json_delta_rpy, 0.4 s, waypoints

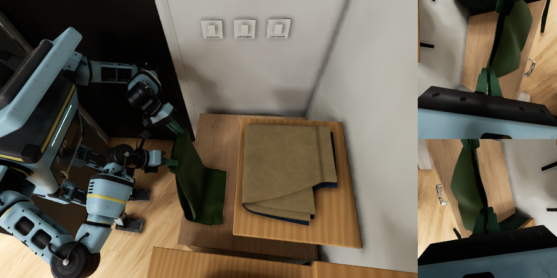R 532 -46 975, 62 26 -74, 78 -6 63, 5. L 535 86 985, 61 -25 -75, -77 5 -64, 4. Base. Camera 795 -425 1817, -15 50 -86, 99 11 -10

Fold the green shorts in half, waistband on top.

{"right": {"position": {"x": 25.4, "y": -2.2, "z": 25.0}, "rotation": {"roll": -0.7, "pitch": 1.5, "yaw": 0.7}, "grip": 0.00}, "left": {"position": {"x": 25.4, "y": -2.2, "z": 25.0}, "rotation": {"roll": -0.1, "pitch": 1.8, "yaw": 0.4}, "grip": 0.00}, "base": {"forward": 0.1, "left": 0.0, "turn_left": 0.0}}
